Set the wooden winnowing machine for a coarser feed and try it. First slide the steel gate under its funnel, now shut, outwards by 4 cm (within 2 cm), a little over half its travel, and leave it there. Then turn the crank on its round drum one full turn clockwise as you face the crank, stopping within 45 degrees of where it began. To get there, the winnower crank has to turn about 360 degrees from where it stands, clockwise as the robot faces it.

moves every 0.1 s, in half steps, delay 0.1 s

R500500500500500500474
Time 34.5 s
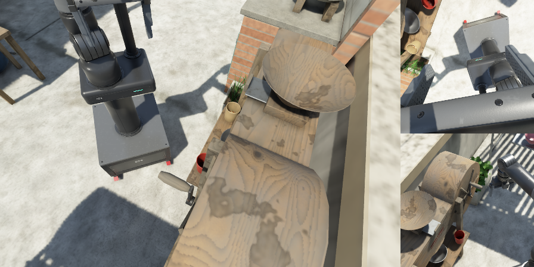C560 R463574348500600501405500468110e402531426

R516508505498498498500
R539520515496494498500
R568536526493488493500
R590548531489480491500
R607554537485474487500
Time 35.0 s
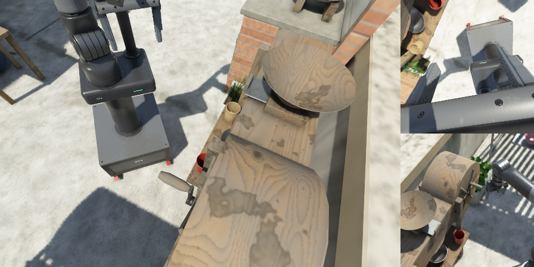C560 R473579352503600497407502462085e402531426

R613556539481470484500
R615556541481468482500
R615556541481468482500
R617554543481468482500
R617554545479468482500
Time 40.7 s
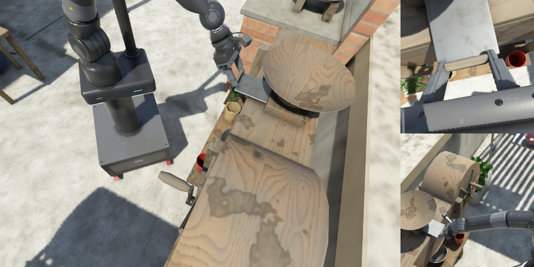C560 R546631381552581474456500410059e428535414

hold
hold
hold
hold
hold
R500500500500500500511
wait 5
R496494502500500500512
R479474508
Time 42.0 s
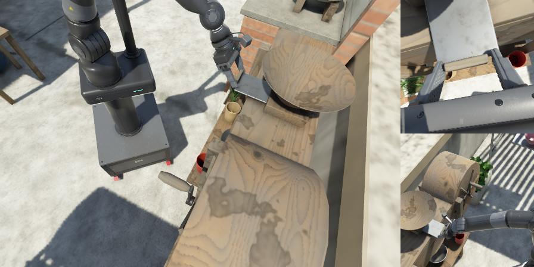C560 R546631381552581474456500410074e428535414

R459450513498498496500
R437430507497494492500
R422424494499492490500
R419432480499490490500
R422448468499490492500
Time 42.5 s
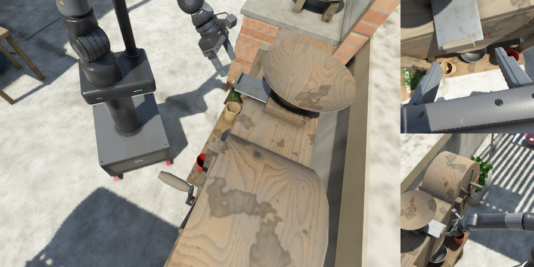C560 R532616382558578476459502409083e412531423

R424462452501490492500
R423472440501492492500
R424482426501492492500
R422492416499494490500
R425502406499494488500
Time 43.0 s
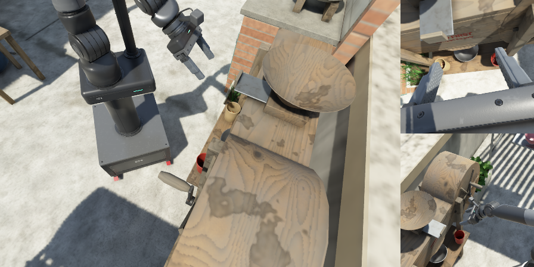C560 R513608367566573481467505406083e396531432

R428510400499496488500
R434520394499498486500
R438526393497502484500
R443534389495504482500
R445538387494506477500
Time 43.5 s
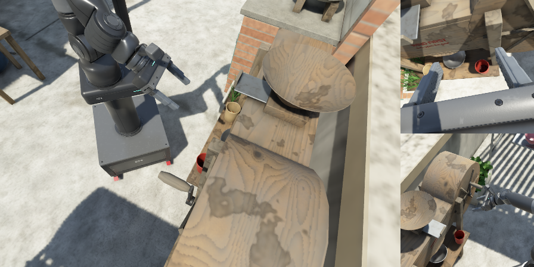C560 R495613341575563481469509405083e397531426

R449544384492510473500
R455546386490512469500
R459548390491514467500
R462546399489514467500
R467540411489514467500
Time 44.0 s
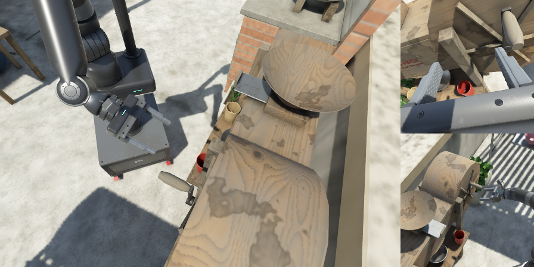C560 R483624312586541470463511408083e415534407

R470532425488514471500
R472524444490512475500
R479514460491508483500
R488506479495504490500
hold
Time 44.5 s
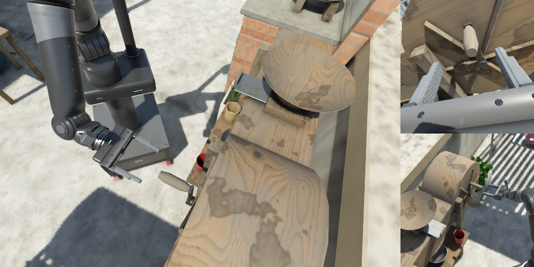C560 R476631296589520459457512411083e426542386

hold
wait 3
R502500500
hold
hold
hold
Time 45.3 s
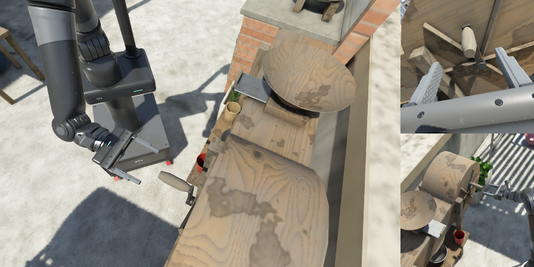C560 R476631296589518459457512411083e426543385

R512504495498500498472
R527510488496502494500
R542516479493502491500
R548514474491502489500
R552510474491502489500
R550506476493502491500
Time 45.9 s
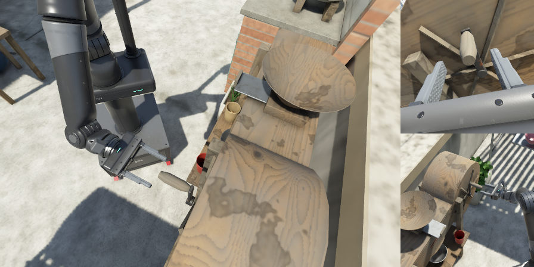C560 R484634292590512458456510411065e432547379

R544504477494502494500
R538502479
R529500484
R523500490500500498500
R514500495
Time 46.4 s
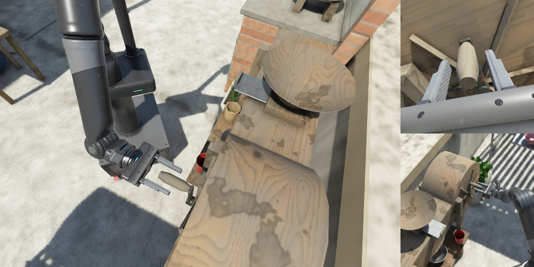C560 R495635287590506456456509411055e437552375

hold
hold
R498500500500500500471
hold
hold
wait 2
